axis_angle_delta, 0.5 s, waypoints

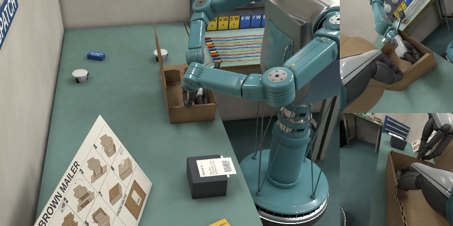R 428 -9 764, -23 27 -94, 59 81 10, 0, tips 33 78 94, 27 105 123, 6 41 64. L 513 50 854, 5 -6 -100, 10 99 -5, 0, tips 13 -39 124, 22 -46 124, 4 -48 124. Base. Camera 915 1273 1753, -21 -78 -59, -96 27 -1

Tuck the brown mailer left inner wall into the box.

right position: 0.0 0.2 -0.2; rotation: -0.45 0.64 0.62 0.7; thumb: 0.1 0.0 0.1; index: 0.5 0.7 -0.3; middle: 0.0 -0.1 0.0
left position: 0.0 0.6 -2.0; rotation: 0.97 0.24 -0.11 1.1; thumb: 0.2 -2.0 -0.8; index: -0.2 0.9 -0.5; middle: 0.0 0.3 -0.2
base: 0.0 0.0 0.0
